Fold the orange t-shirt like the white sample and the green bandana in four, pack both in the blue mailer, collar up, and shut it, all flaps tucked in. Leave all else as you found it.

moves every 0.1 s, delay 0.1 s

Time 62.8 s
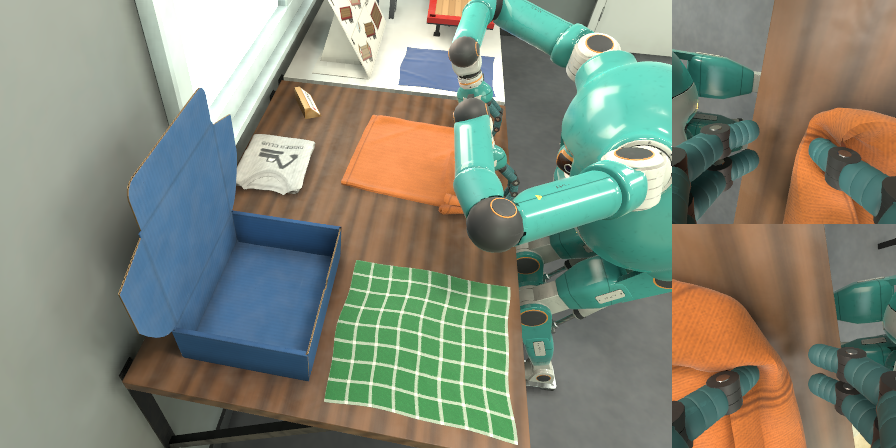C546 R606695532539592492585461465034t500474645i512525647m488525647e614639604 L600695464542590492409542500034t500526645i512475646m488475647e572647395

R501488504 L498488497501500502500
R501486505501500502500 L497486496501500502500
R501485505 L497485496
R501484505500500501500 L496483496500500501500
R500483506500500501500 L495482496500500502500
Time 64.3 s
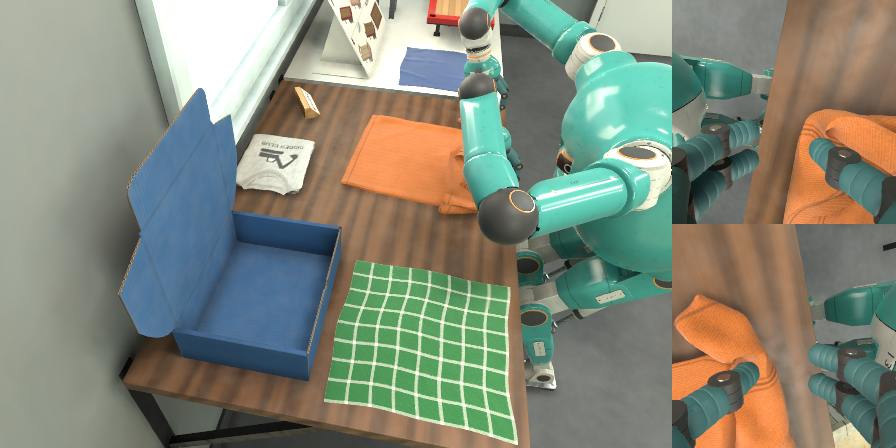C546 R607680537534594493587466465034t500474646i512525647m488525647e621631607 L595681460537593492407537500034t500526645i512475646m488475647e575639392

R484497504500499503500 L485496505501501503500
R479495505500499503500t500497500i500503500m500503500 L478495507501501504500t500503500i500497500m500497500
R474495506501499504500 L472495509501502505500
R470495506501499505500t500497500i500503500m500503500 L469495510502503505500t500503500i500497500m500497500
R470496507501499505500 L468496511502503506500e495497512
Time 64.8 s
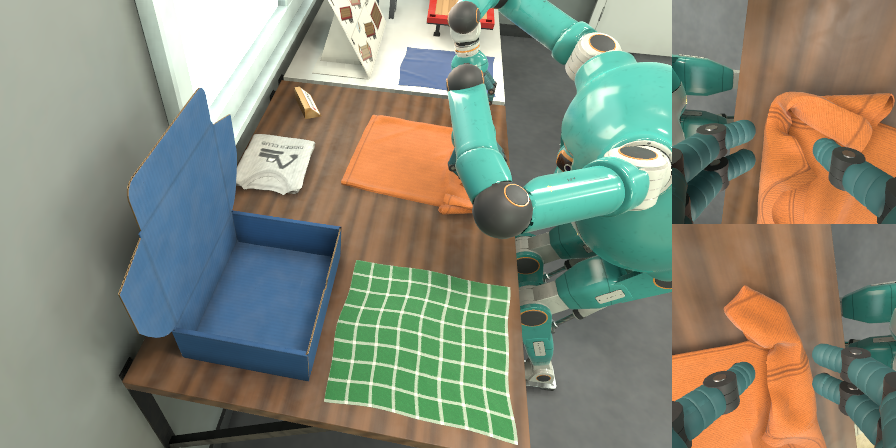C546 R596678540528596495590472466040t500471646i512528647m488528647e619631606 L584678464530595493405531504040t500529645i512472647m488472647e573638395

R471497507501500505500t500497500i500503500m500503500 L468497511502502506500t500503500i500497500m500497500e497492510
R471498507501500505500e495497495 L469498511502502506500e498488510
R471499506501499505500t500497500i500503500m500503500 L469498511502502506500t500503500i500497500m500497500e499486509
R471499506501499506500 L469499511502503506500e498490510
R472500507501499506500t500497500i500503500m500503500 L469500511501503506500t500503500i500497500m500497500
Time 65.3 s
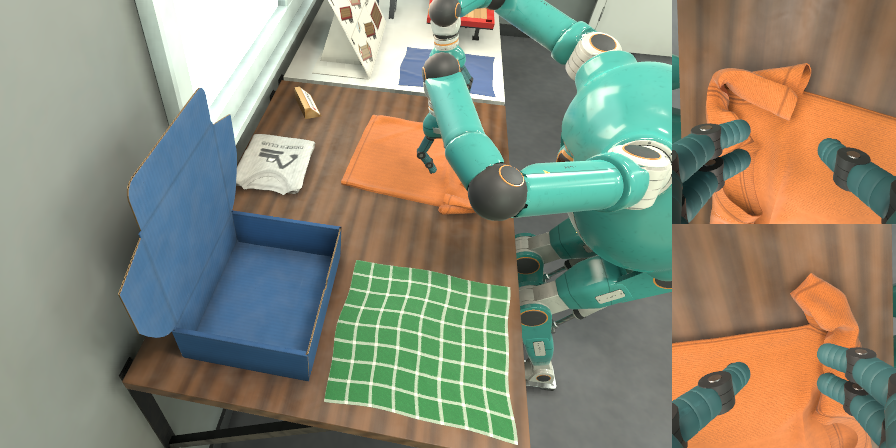C546 R580677543520598496592480467047t500467646i512531647m488531647e615630603 L567677470521598496403521509048t500533645i512468647m488468647e571634401

R473500507501499505500 L469500511501503506500t500502500
R473501506501499505500 L469500511502503506500
R473502506501499504500 L469502511502503505500
R474504506500499504500 L470504511501504504500
R475506507500500504500 L470506511501504504500
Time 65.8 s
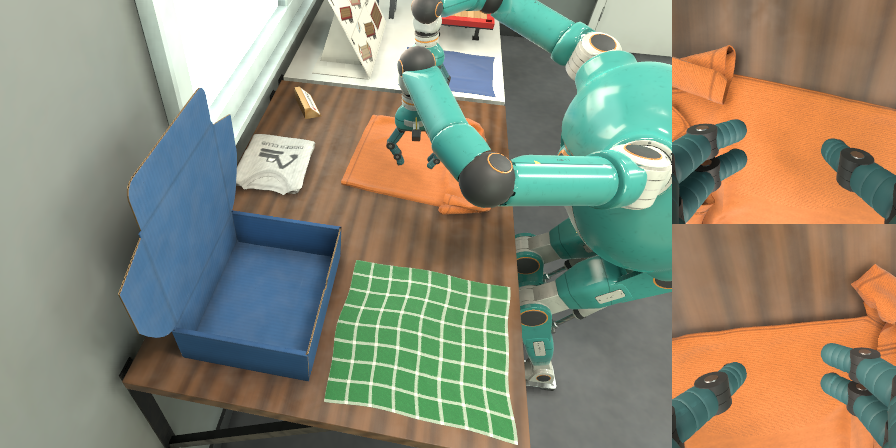C546 R565677547512599498594488468052t500465646i512534647m488534647e611632599 L550678475512599497402512516052t500535645i512466646m488466647e569634408

R475508507501499504500e493502493 L470507512501504504500
R475509506501499504500e494500493 L470509512501504504500
R475510506501499504500e493503493 L470511512501504504500
R475512506501499504500 L470512511501504504500
R476514506501499504500 L470513511501504504500
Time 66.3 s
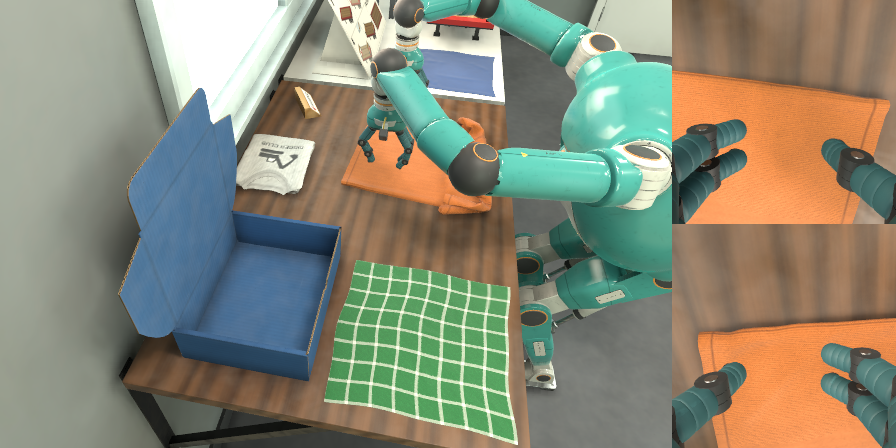C546 R551682551505600499595495470052t500465646i512534647m488534647e607634595 L533682482505600498403506523052t500535645i512466646m488466647e566637418

R479514506501500503500 L473514510501504504500
R482512505500500503500 L477512510501504503500
R487509503500499503500 L484508507501503502500
R492505502 L490505504
R497502501 L495502502500500502500
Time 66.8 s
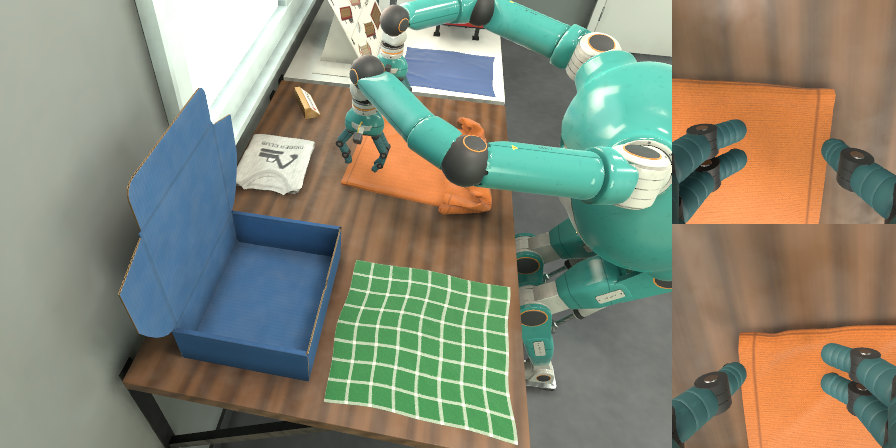C546 R541688553501600500596499471052t500465646i512534647m488534647e604637592 L521688486501600500404501530052t500535645i512466646m488466647e565640428

L499501501500500501500
R500500500 L500500500
hold
hold
R500502499 L500502499
R500504497 L501505497
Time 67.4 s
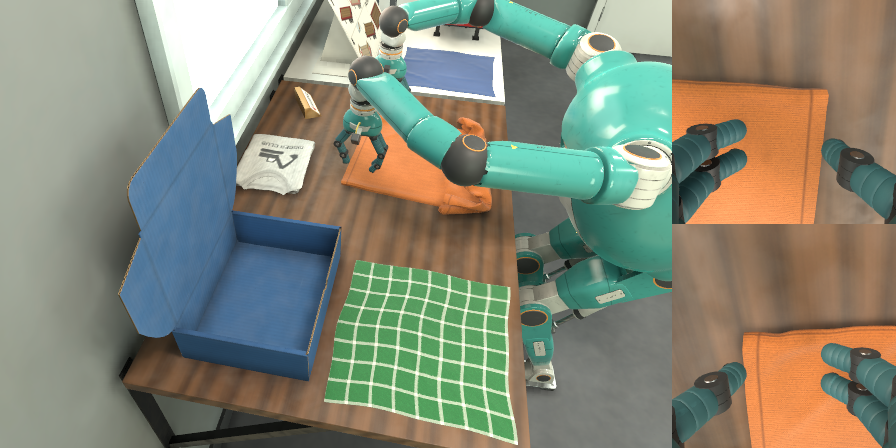C546 R541689553500600500596500471052t500465646i512534647m488534647e604638592 L520689487500600500404500530052t500535645i512466646m488466647e565640429

R500507496 L501508496
R500509496 L501509496
R501510497 L500510496
R501510497 L500510496
R500509497 L500510497
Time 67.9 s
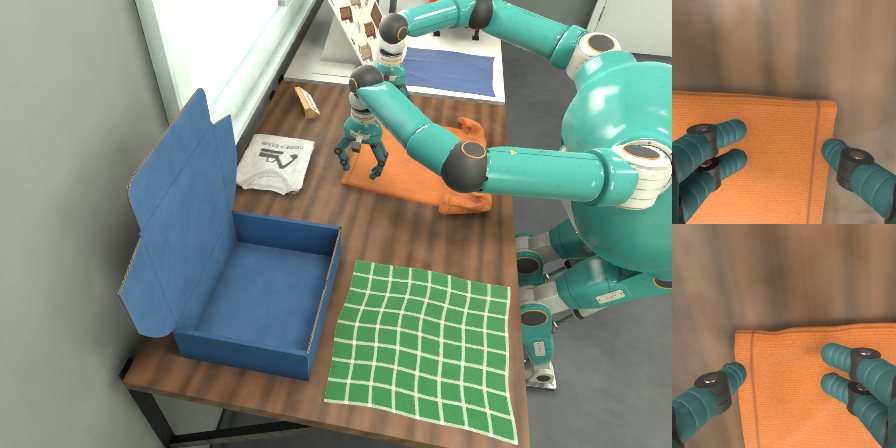C546 R541693551500600500596500471052t500465646i512534647m488534647e603640592 L520694484500600500404500530052t500535645i512466646m488466647e565642426

R500509498 L500510498
R500510499 L500511499
R500511500 L500510500
R500509500 L500509500
R500506500 L501507500
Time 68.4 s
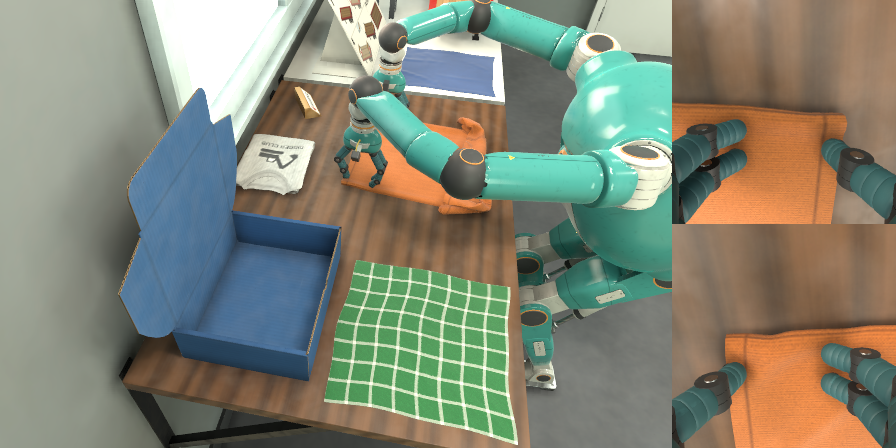C546 R541699551500600500596500471052t500465646i512534647m488534647e603643592 L520699484500600500404500530052t500535645i512466646m488466647e564645425

R500503500
hold
Rm500501500 Lm500499500
hold
Rt500501500m500499500
Rt500508499i500494499m500494499 Lt500492499i500506500m500506500
Rt500517496i500487497m500487497 Lt500482496i500513498m500513498
R499502500t500528491i500478495m500479495 L499502500t500471491i500522495m500522495
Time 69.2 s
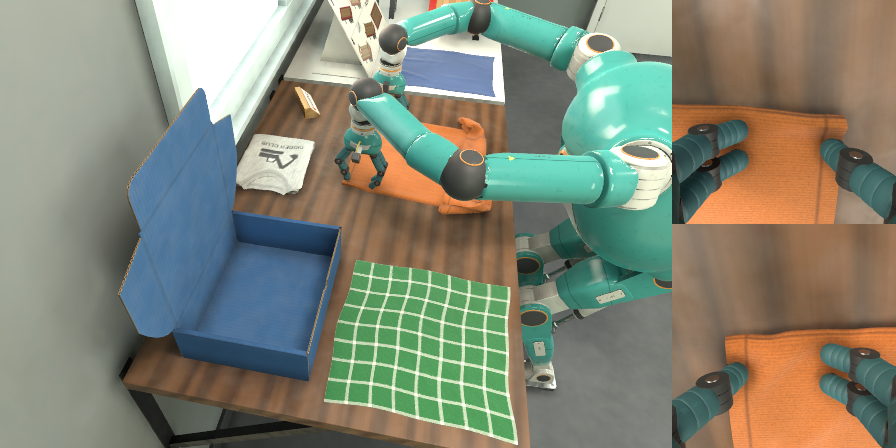C546 R541699551500600500596500471046t500468645i512531646m488531646e603643592 L521699484500600500404500530046t500532645i512469646m488469646e564645425

Rt500528489i500476493m500477493 Lt500471489i500524493m500524493
Rt500516495i500485497m500485497 Lt500483495i500516496m500517496
Rt500502501i500494500m500494500 Lt500497501i500506500m500507500
Rt500498503i500499501m500499502 Lt500502503i500502501m500502501
Rt500491505i500505503m500506503 Lt500509504i500495502m500495502
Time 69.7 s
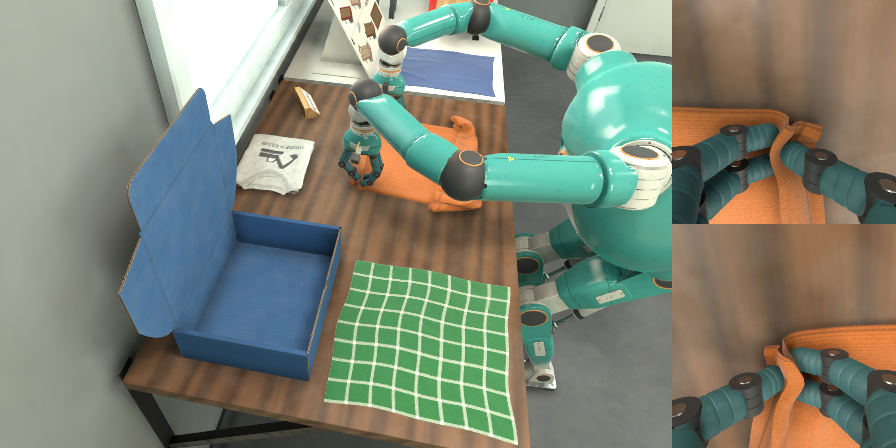C546 R541699551500600500596500471002t500492639i512511643m488511642e603643591 L520700484500600500404500530001t500507639i512489643m488489643e564645425

Rt500483505i500513503m500514503 Lt500518506i500487503m500487503
Rt500482505i500515503m500515503 Lt500519505i500485503m500484503
Rt500486503i500513502m500512502 Li500487502m500487502
Rt500491502i500510502m500509502 Lt500509502i500490502m500489502
Rt500493501i500507501m500507501 Li500493502m500492502
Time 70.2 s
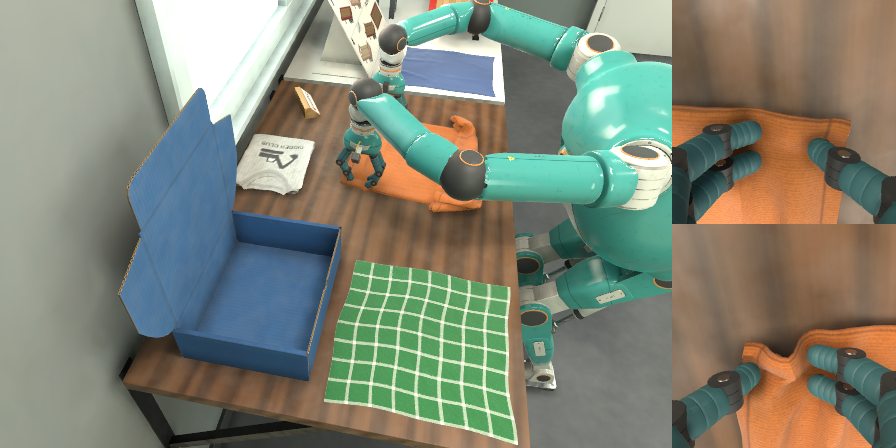C546 R541699551500600500596500471036t500473645i512526646m488526646e603643592 L520699484500600500404500530035t500527645i512475646m488475646e564645425

Ri500505501 Lt500504501i500494502
Rt500504499i500498499m500497499 Lt500496499i500501500m500501500
Rt500517495i500488497m500487497 Lt500487496i500509498m500509498
Rt500528490i500478494m500478494 Lt500479493i500515496m500516496
Rt500531486i500475491m500475491 Lt500480492i500516495m500517495
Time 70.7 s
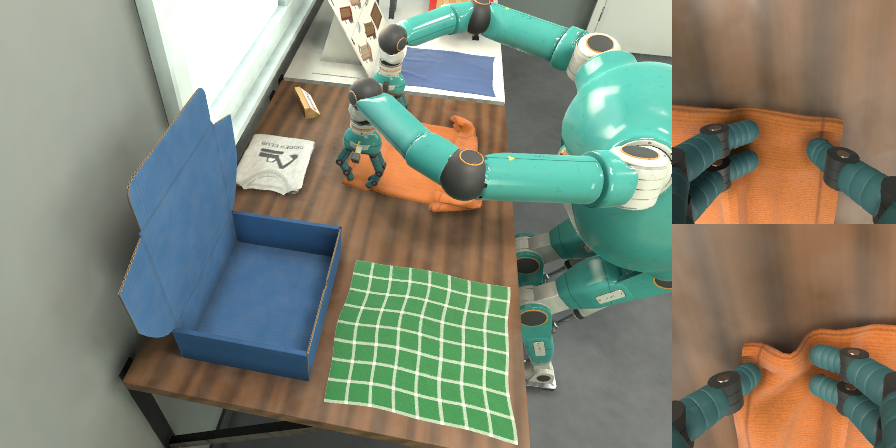C546 R541699551500600500596500471016t500485641i512519644m488518644e603643592 L520699484500600500404500530021t500517643i512480645m488480645e564645425

Rt500521491i500481494m500481494 Lt500483493i500515495m500515495
Rt500509498i500490498m500490498 Lt500494499i500508499m500507499
Rt500506499i500492498m500492498 Lt500501503i500502501m500501501
Rt500498502i500498500m500499500 Lt500503504i500499502m500499502
R500501500t500491505i500504502m500505502 L500501500
Rt500488506i500506503m500507503 Lt500503502
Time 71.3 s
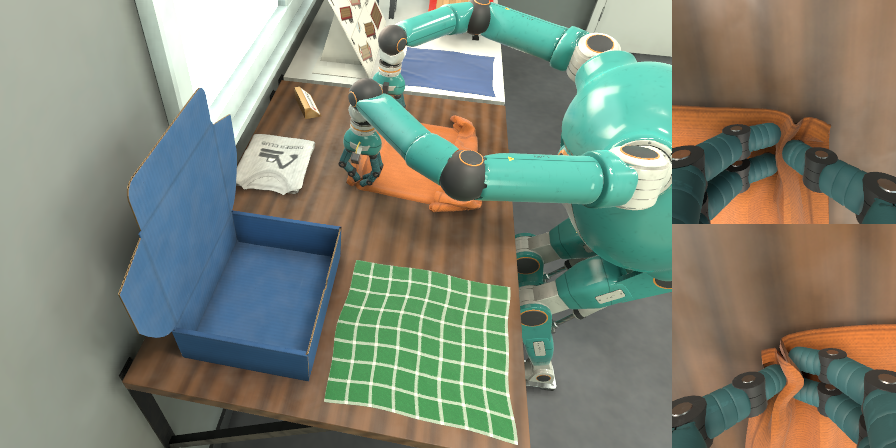C546 R541699551500600500596500471000t500494640i512511644m488510643e603643592 L520700484500600500404500530002t500508641i512490643m488489643e564645425

Rt500494503i500504502m500504502 Lt500498500i500502500m500502500
Rt500504499i500498500m500497500
Rt500511495i500492497m500491497 Lt500499500i500501501m500501501
Rt500511495i500491497m500491497 Lt500501501i500499501m500500501
R500502500t500515493i500487495m500487495 L500502500t500496499i500503500m500503500
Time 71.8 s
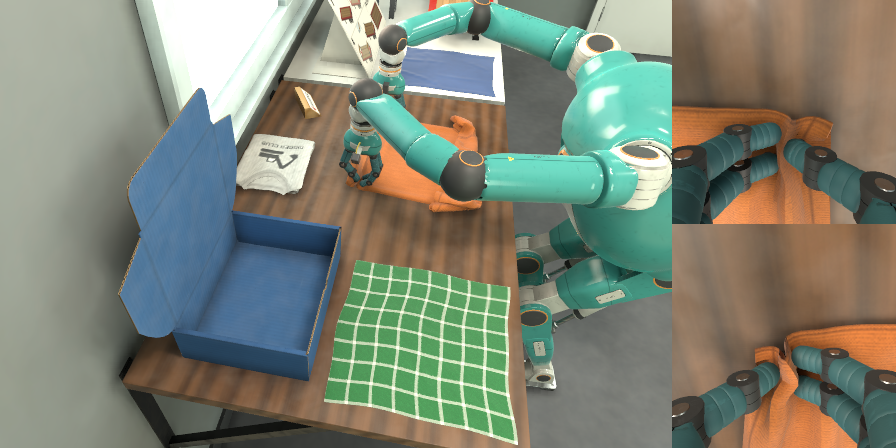C546 R541699551500600500596500471004t500491642i512512645m488511645e603643592 L520700484500600500404500530001t500508642i512490644m488490644e564645425

Rt500515493i500488495m500488495 Lt500492497i500507498m500507498
Rt500522488i500482492m500482492 Lt500484492i500513495m500513495
Rt500523486i500480491m500481491e500498500 Lt500480489i500516493m500517493
R500502500t500523485i500480490m500480490 Lt500475484i500520490m500520490
Rt500524485i500479490m500479490 L500503500t500475484i500520490m500521490
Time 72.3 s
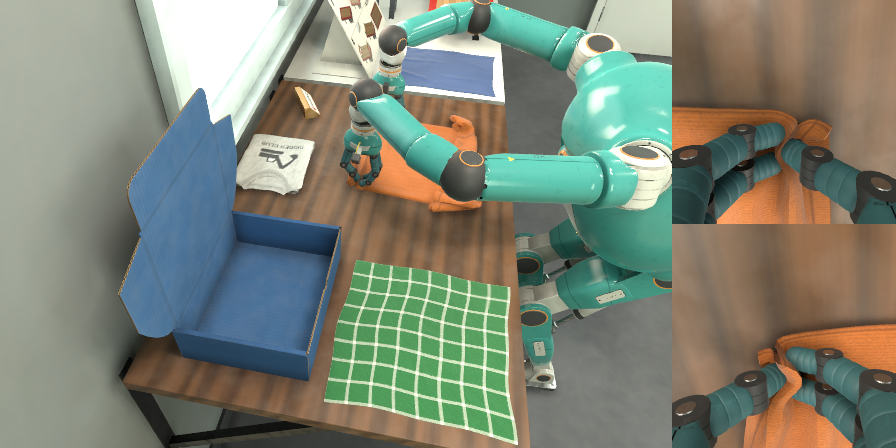C546 R541699551500600500596500471000t500494642i512509644m488509644e603643592 L521700484500600500404500530000t500506642i512493644m488493644e564646424

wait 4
R500501500 L500501500
R501499500 L501499500
R502496500500500501500 L503496499500500501500t500475484m500520489
R503493499 L504493499i500519490
R505489499500500501500i500479489m500480489 L506489498501499501500
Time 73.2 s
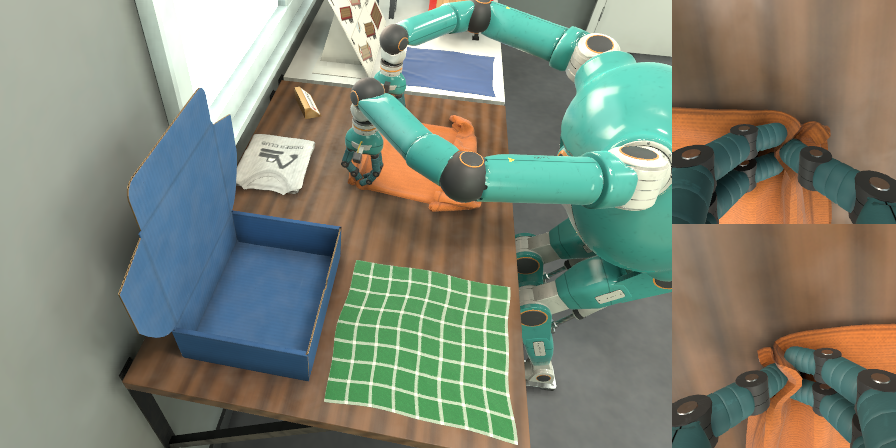C546 R542698550499600500596501471000t500495642i512508644m488507644e603642592 L522698483499600500405499530000t500505642i512494644m488493644e564645423

R506487498501500502500 L507486497501499501500i500520490m500521489
R507485498501499502500 L509484497500499502500
R508483497500499502500 L511482497500499502500
R509481497500499502500 L512481496501499502500
R510481497501499502500e507488505 L512481496501500502500t500475483i500520489
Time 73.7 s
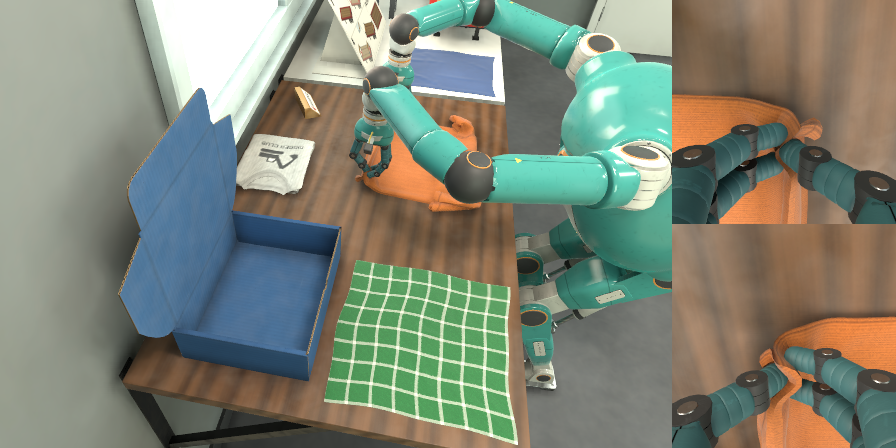C546 R545690549496600501596504472000t500495642i512508644m488507644e605639594 L526690482496600501404496528000t500505642i512494644m488493644e565641419

R511482497501499502500e506487504 L513482496500500503500
R512482496500499503500 L513482496500499503500
R512483496500499503500 L514482496501499503500
R512482497501500503500 L514482496501499502500
R513482496501500502500 L515482496501499502500
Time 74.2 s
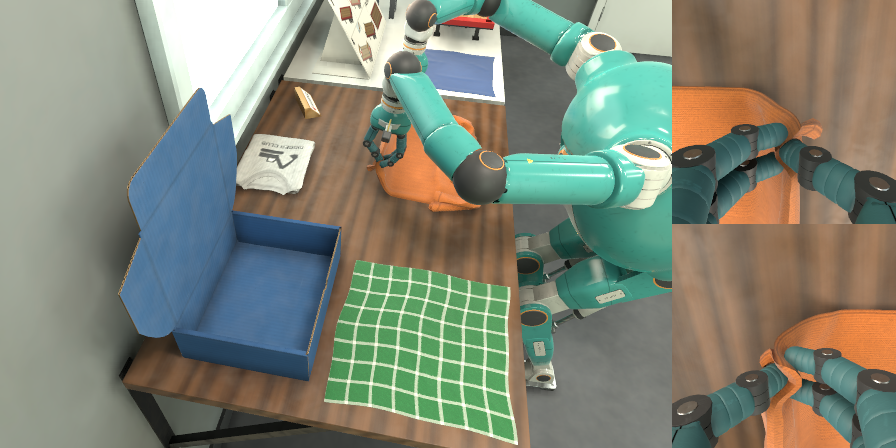C546 R551681547490600502596510474000t500495642i512508644m488507644e609633597 L533680480490599502404489527000t500505642i512494644m488493644e567636412

R513483496501499502500 L515483495500499502500
R513483496501499503500 L515483495500499503500
R514483496500499503500 L515483496501499503500e506488489
R514483496500499503500 L516483496501500503500
R514483496501499502500 L516483496501500502500
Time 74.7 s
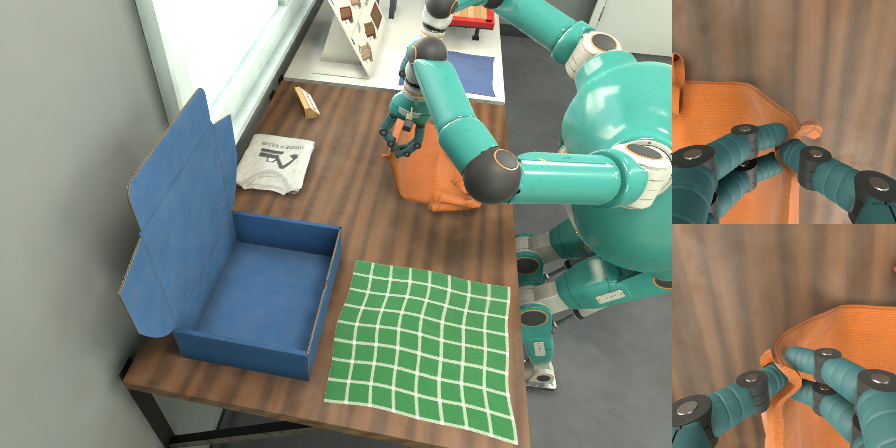C546 R558671545485599503596515475000t500495642i512508644m488507644e613629600 L541671478484599503404484525000t500505642i512494644m488493644e570631407

R514483496501499502500 L516483495501499502500
R514483496501499503500e508488503 L515484495500499503500
R515483496501499503500 L516483496500499503500
R515483496500499502500t500524485 L516483496501499502500
R514483496500500502500 L515483495501499502500
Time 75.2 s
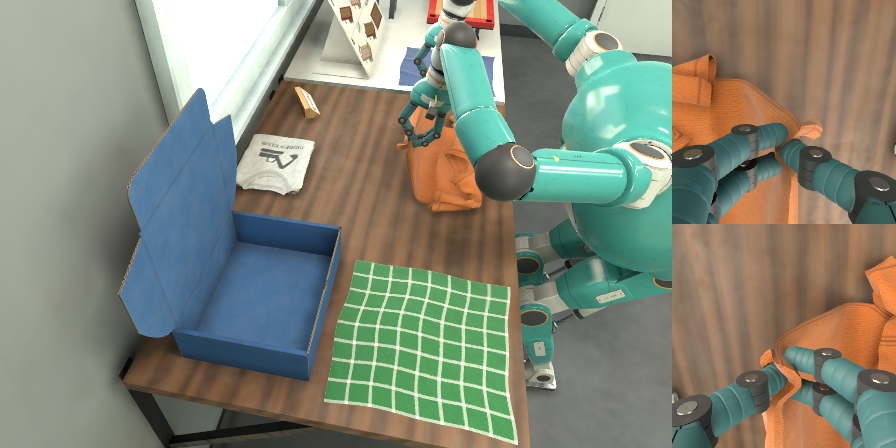C546 R566662543479598504595521477000t500495642i512508644m488507644e616623601 L550662475479598504405478523000t500505642i512494644m488493644e573625403

R513483496501500503500 L515483495500499503500
R514483496501499503500 L515483496500499503500
R514483496501499503500 L516483497501500503500
R514483497501500503500 L515483496501500503500
R514483496501500503500 L515483495501499503500e509485495
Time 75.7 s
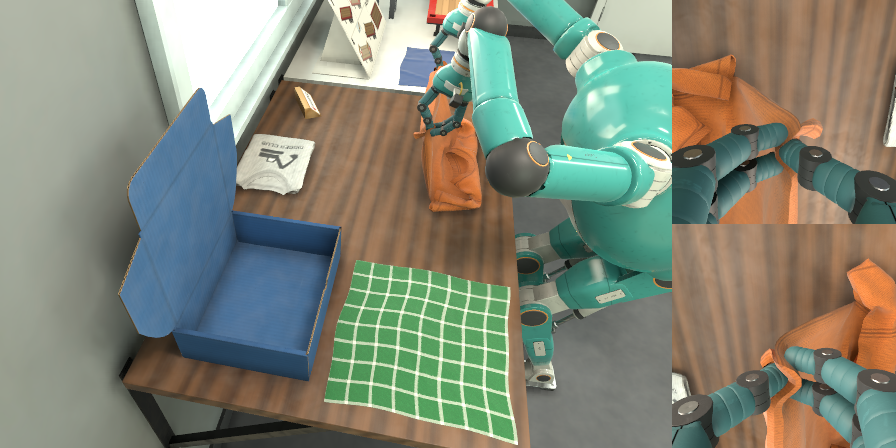C546 R574652541473596506594527478000t500495642i512508644m488507644e620618602 L559652473472596505407472522000t500505642i512494644m488493644e576620400

R514482496501499503500 L515483496501499503500e512480494
R514482497501499503500 L515483496501500503500e511483495
R514483497500500503500 L515483496500500503500
R513483496501500503500 L515483496500500503500
R513483496501499503500 L516483496501499503500
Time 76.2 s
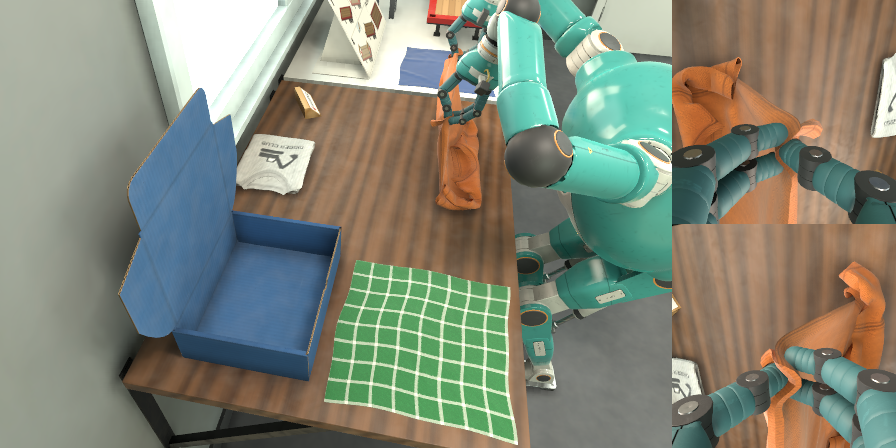C546 R581643539468594506592533479000t500495642i512508644m488507644e622614601 L566643471467594506408466521000t500505642i512494644m488493644e580613398

R514483496501499504500t500524484e508488499 L515483496501499503500
R514483496501500504500 L515482496501500503500
R514483496501500503500 L516483496501500503500
R514483496501499503500 L515483496501499503500
R514483497501499503500 L515483496501499503500
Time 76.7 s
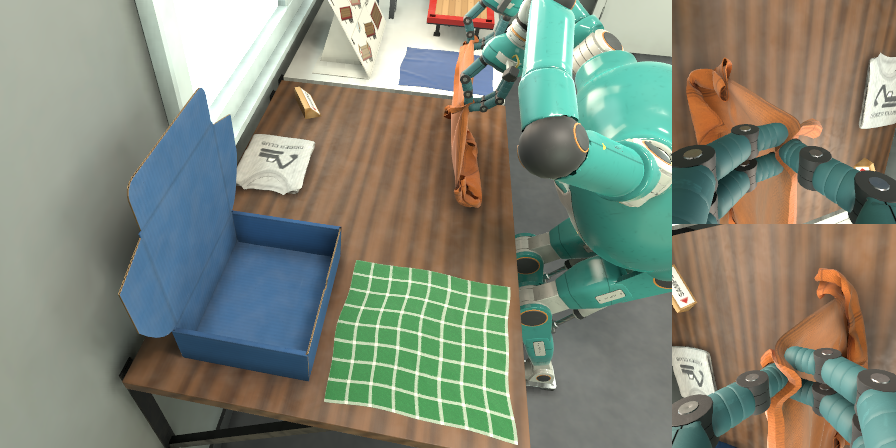C546 R588634537461592508590540481000t500495642i512508644m488507644e625608600 L574634469461592508410460519000t500505642i512494644m488493644e584608397

R514483497501500503500 L515484496500500503500
R514484496501500503500 L514484496500500503500
R512486497 L513485497501499503500
R510488498500499502500 L511488498501499503500
R508490498500499502500 L509491498
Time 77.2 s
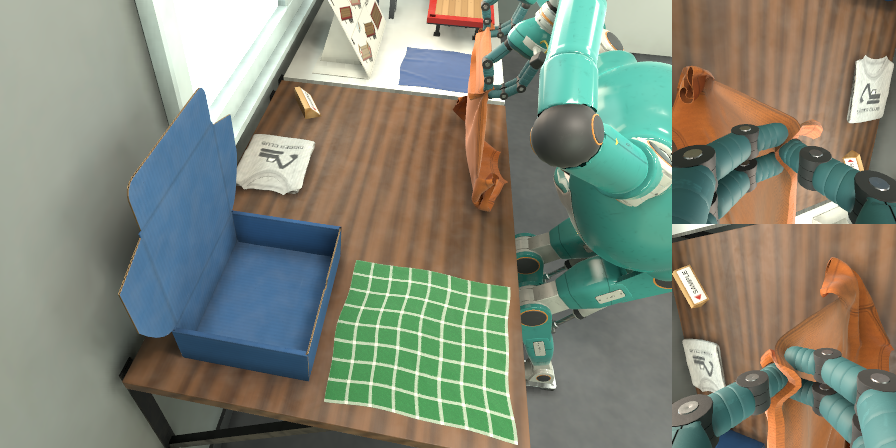C546 R595625535457590509588544482000t500495642i512508644m488507644e628603598 L582625467456589509413455517000t500505642i512494644m488493644e587602397

R506492499501500502500 L507492498500500501500
R504494499 L505494499500500501500
R503496499 L503496499
hold
hold
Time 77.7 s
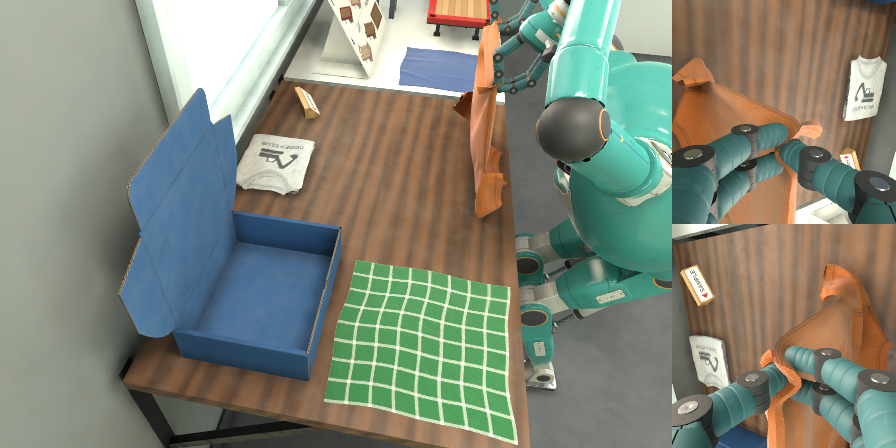C546 R598622535454588509587547483000t500495642i512508644m488507644e629601597 L585622466454588509413453517000t500505642i512494644m488493644e589600397

hold
hold
hold
hold
hold
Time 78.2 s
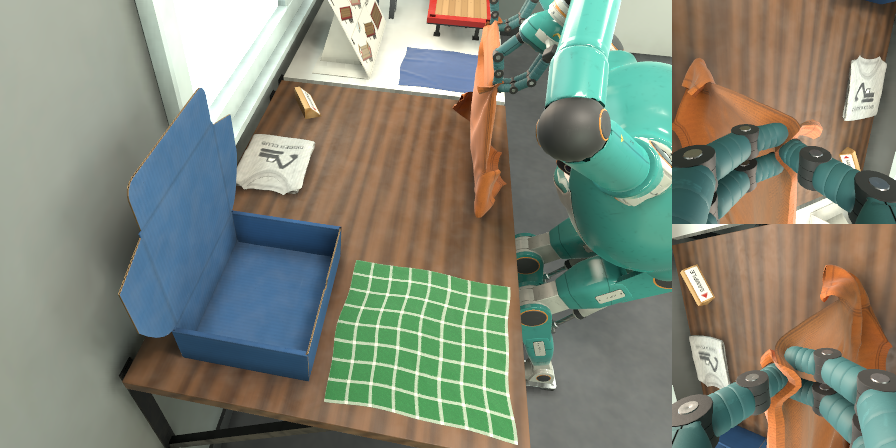C546 R598622535454589509587546483000t500495642i512508644m488507644e629601597 L585622466454588509413453517000t500505642i512494644m488493644e589600397

hold
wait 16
R499501500 L499501500
R498502500 L498502500
R497503499 L497503500
R495504499 L495504499
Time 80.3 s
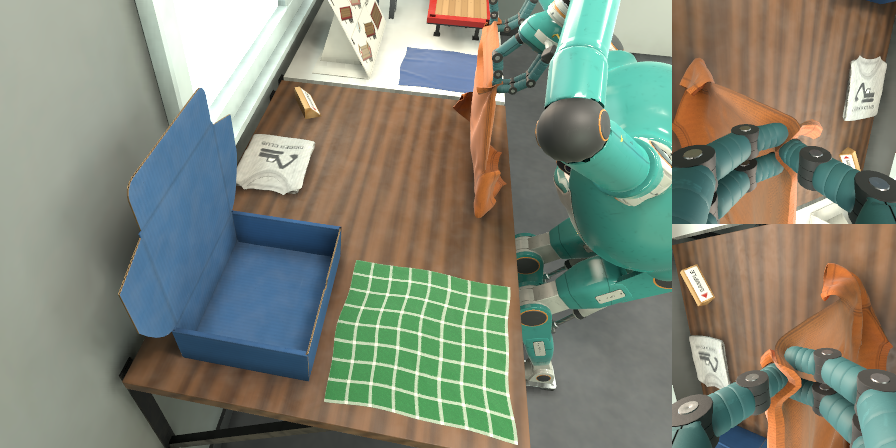C546 R597622535454589509587547483000t500495642i512508644m488507644e628601597 L584622466454588509413453517000t500505642i512494644m488493644e589601397

R494505499 L493505499
R492507499e499502501 L492507499500500499500
R490508499499500499500e498503501 L491508499
R489509499e496504500 L489509498500500499500
R487510498500500499500 L487510498500500499500
